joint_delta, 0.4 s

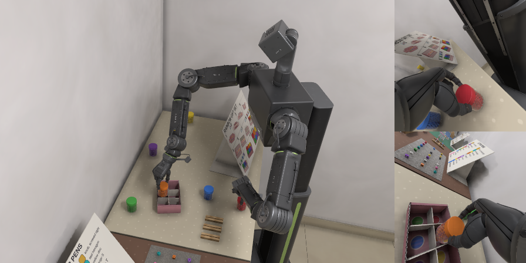R joints 81 19 -129 89 22 -25 84, 507 -9 99, 3 3 -100, 74 67 4, 27, tips 12 11 105, 14 63 106, 5 38 52, -9 37 47, -19 35 43. L joints 30 53 -97 126 48 -38 -37, 153 78 67, -1 -3 -100, 34 94 -3, 25, tips 12 -13 105, 16 -65 106, 5 -37 55, -8 -34 49, -18 -33 45. Torso joints 855. Base. Camera 620 1260 1335, -16 -79 -59, -99 15 6

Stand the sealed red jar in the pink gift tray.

R500500500500500500500485t503524495i501476493m500500500r500500500l500500500 L502504502511498494505486t503474493i500527491m500499498r500499498l500499499 B500500500
